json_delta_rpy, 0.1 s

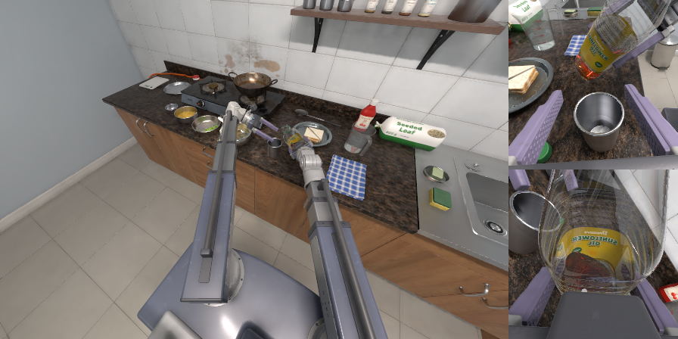R 681 166 1008, 81 42 -41, 59 -55 59, 74. L 688 298 1010, 16 -90 -40, -98 -18 0, 80. Camera 28 39 1564, 56 32 -77, 49 -87 0

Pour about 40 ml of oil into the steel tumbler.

{"right": {"position": {"x": 3.0, "y": -2.5, "z": 0.4}, "rotation": {"roll": -3.7, "pitch": -1.7, "yaw": -1.1}, "grip": 0.89}}
